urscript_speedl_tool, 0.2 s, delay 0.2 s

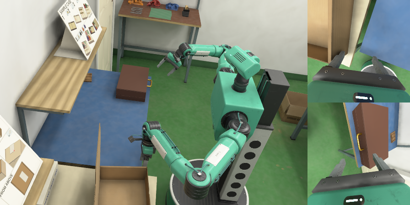R 208 1072 1781, -58 81 -7, -82 -58 4, 88. L 93 1178 1013, -10 96 -26, -7 25 96, 88. Base. Camera 2007, 8 61 79, 99 -13 0

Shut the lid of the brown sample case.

speedl(in_tool([0.000, 0.000, 0.000, 0.00, 0.00, 0.00]), a=5) # right
rq_move(52) # right
speedl(in_tool([-0.016, -0.017, 0.004, -0.01, 0.02, 0.08]), a=5) # left
rq_move(51) # left
set_base([0.000, 0.000, 0.00])
